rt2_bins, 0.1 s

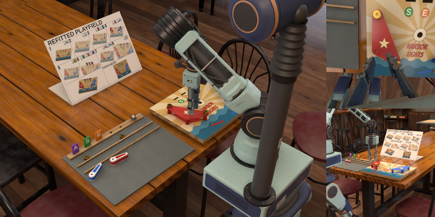R 408 -153 115, 0 0 -100, 31 -95 0, 33. Base. Camera -446 907 1154, 55 -57 -61, -72 -69 0

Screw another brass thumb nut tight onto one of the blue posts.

0 136 148 128 128 127 162 194 128 128 128
